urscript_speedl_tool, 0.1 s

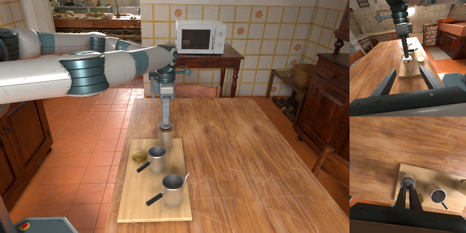R -27 479 845, 0 100 -1, 11 0 -99, 10. L -43 442 1009, 8 41 -91, -100 0 -9, 80. Base. Camera 614, 1 48 88, 100 -2 0

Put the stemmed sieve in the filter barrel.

speedl(in_tool([-0.002, 0.008, 0.035, 0.00, 0.00, 0.00]), a=5) # right
rq_move(254) # right
speedl(in_tool([0.000, 0.000, 0.000, 0.00, 0.00, 0.00]), a=5) # left
rq_move(95) # left
set_base([0.000, 0.000, 0.00])
